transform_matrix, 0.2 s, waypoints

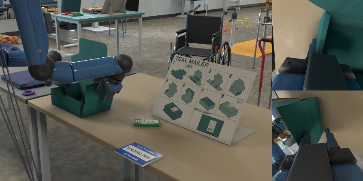R 417 -188 110, -1 64 -77, 1 -77 -64, 48. L 438 128 20, 31 1 -95, 1 -100 -1, 13. Base. Camera -512 -1417 639, 64 70 -31, 74 -68 0
right matrix: 1.000 0.008 -0.006 0.417 0.010 -0.769 0.639 -0.188 0.000 -0.639 -0.770 0.110; gripper: 0.048
left matrix: 0.950 0.009 0.311 0.438 0.006 -1.000 0.009 0.128 0.311 -0.006 -0.950 0.020; gripper: 0.013
base: 0.000 0.000 0.000

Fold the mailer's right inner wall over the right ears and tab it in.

right matrix: 1.000 0.007 -0.007 0.418 0.009 -0.768 0.641 -0.158 -0.001 -0.641 -0.768 0.111
left matrix: 0.946 0.013 0.323 0.438 0.010 -1.000 0.010 0.127 0.323 -0.006 -0.946 0.012; gripper: 0.004
